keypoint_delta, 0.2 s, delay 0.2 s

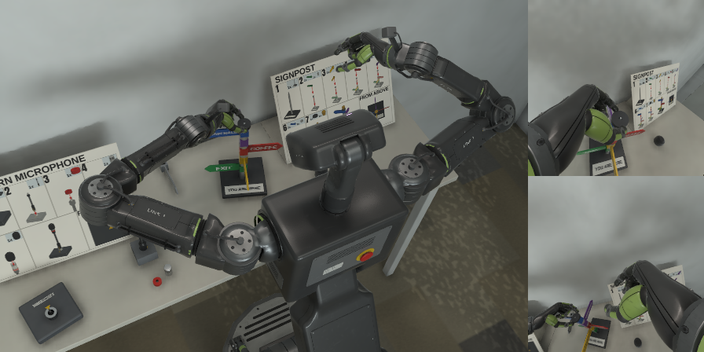R 246 1092 1093, -77 64 -1, -2 0 100, 26, tips 15 18 124, 15 76 126, 6 43 74, -10 40 66, -21 39 60. L 2 1306 1052, 71 69 15, 19 1 -98, 19, tips 16 -22 124, 15 -69 125, 7 -44 68, -10 -41 61, -22 -40 55. Base. Camera 1590, 4 83 56, 100 -5 0

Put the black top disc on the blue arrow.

R500500500500500504500500495t500500500i500500500m500500500r500500500l500500500 L500510500497500515503500486t500496499i500505499m500500500r500500500l500500500 B500500500
